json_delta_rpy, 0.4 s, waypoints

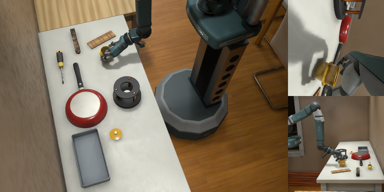R 573 -101 54, 52 -64 -57, 78 63 0, 42, tips 15 8 119, 15 86 120, 6 44 74. Base. Camera 793 875 1293, -21 -46 -87, -92 39 2

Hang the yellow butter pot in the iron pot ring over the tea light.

{"arm": {"position": {"x": 0.8, "y": -2.1, "z": -2.6}, "rotation": {"roll": 0.0, "pitch": 0.0, "yaw": -0.2}, "thumb": {"thumb_x": 0.0, "thumb_y": -0.1, "thumb_z": 0.0}, "index": {"index_x": 0.4, "index_y": 0.3, "index_z": -0.1}, "middle": {"middle_x": -0.1, "middle_y": -0.4, "middle_z": -0.5}}}
